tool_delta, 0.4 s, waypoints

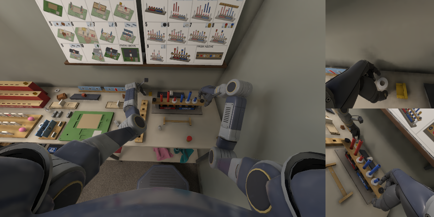R 240 517 401, 0 100 0, -38 0 93, 28, tips 15 17 125, 15 76 125, 6 44 74, -10 40 66, -22 39 59. L -165 679 623, 33 93 17, 47 0 -88, 31, tips 15 -15 125, 15 -79 126, 6 -44 74, -10 -40 66, -22 -39 59. Base. Camera 700, 0 83 56, 100 0 0

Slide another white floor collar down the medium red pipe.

R499500500500501501500t500500500i500499500m500500500r500500500l500500499 L497500507500501500480t500494500i500509500m500501499l500500500 B500500500
